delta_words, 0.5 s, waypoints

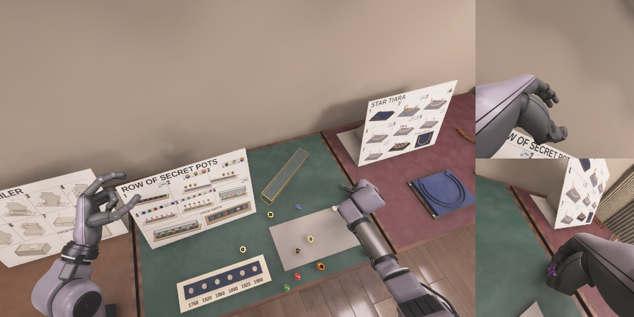R 474 854 316, 0 100 0, 68 -1 74, 12, tips 15 33 124, 22 62 125, 5 58 125, -12 41 58, -27 38 53. L -257 470 191, 73 13 67, 62 28 -73, 48, tips 15 -15 124, 23 -78 125, 5 -78 125, -11 -40 66, -27 -38 59. Base. Head -17 60. Camera 877, 0 87 50, 100 0 0

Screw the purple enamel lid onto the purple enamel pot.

R right 64 up 46 away 9 tipaway 0 close 12t501507498i500496499m500498499r500500500l500500500 L right 0 open 1t500500500i500500500m500500500r500499500l500500499
